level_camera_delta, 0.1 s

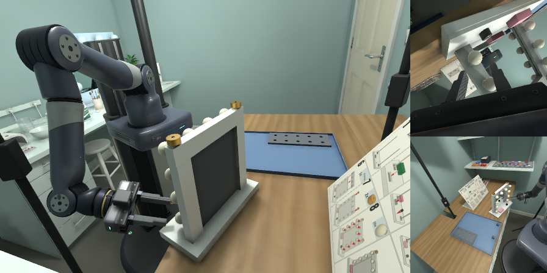R -146 368 384, 96 28 -2, 10 -27 96, 44. Base. Camera 454, -5 43 90, 99 12 0

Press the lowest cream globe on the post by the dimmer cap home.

R503497493493484504500 B500500500
